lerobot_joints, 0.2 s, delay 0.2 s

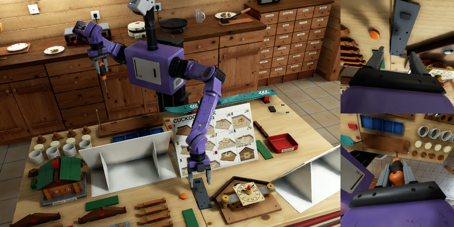R joints 141 30 78 96 90 126 -47, 410 -80 427, -1 0 -100, 93 -38 -1, 33. L joints 129 57 15 72 -50 -57 56, 561 595 83, 19 18 -96, -69 73 0, 69. Torso joints 736. Base. Camera 1333 1030 1078, -66 -49 -57, -56 83 -6
{"right_j1.pos": 141.1, "right_j2.pos": 30.0, "right_j3.pos": 78.4, "right_j4.pos": 95.5, "right_j5.pos": 90.4, "right_j6.pos": 125.8, "right_j7.pos": -46.8, "right_grip.pos": 35, "left_j1.pos": 129.3, "left_j2.pos": 57.4, "left_j3.pos": 14.6, "left_j4.pos": 71.6, "left_j5.pos": -50.1, "left_j6.pos": -56.7, "left_j7.pos": 56.0, "left_grip.pos": 73, "t1.pos": 736.5, "forward.pos": 0.0, "left.pos": 0.0, "turn_left.pos": 0.0}

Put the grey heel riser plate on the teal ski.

{"right_j1.pos": 141.1, "right_j2.pos": 30.0, "right_j3.pos": 78.4, "right_j4.pos": 95.5, "right_j5.pos": 90.4, "right_j6.pos": 125.8, "right_j7.pos": -46.8, "right_grip.pos": 0, "left_j1.pos": 125.7, "left_j2.pos": 57.1, "left_j3.pos": 15.1, "left_j4.pos": 70.8, "left_j5.pos": -50.7, "left_j6.pos": -53.4, "left_j7.pos": 55.0, "left_grip.pos": 73, "t1.pos": 736.7, "forward.pos": 0.3, "left.pos": 0.0, "turn_left.pos": 0.0}
